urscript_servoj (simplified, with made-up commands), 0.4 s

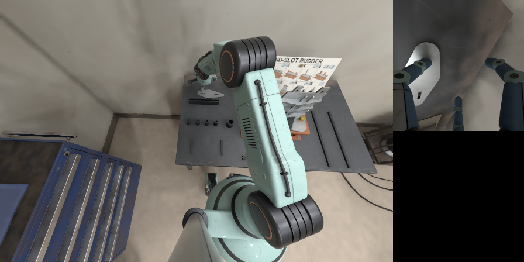R joints -20 54 77 -39 23 64, 653 190 806, 44 -6 -90, 88 -18 44, 114, tips 0 -65 146, 56 32 147, -57 32 146. Torso joints 276. Base. Camera 29 213 1500, 37 2 -93, 5 -100 0
servoj([-0.3422, 0.9497, 1.3386, -0.6874, 0.3943, 1.1228])
rq_move(51)
set_thumb([0.000, -0.065, 0.146])
set_index([0.056, 0.032, 0.147])
set_middle([-0.057, 0.032, 0.146])
set_torso([0.276])
set_base([0.000, 0.000, 0.0000])

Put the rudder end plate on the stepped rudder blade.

servoj([-0.3930, 0.9801, 1.2800, -0.6911, 0.4573, 1.0319])
rq_move(48)
set_thumb([0.000, -0.067, 0.147])
set_middle([-0.057, 0.033, 0.146])
set_base([0.000, 0.000, 0.0001])
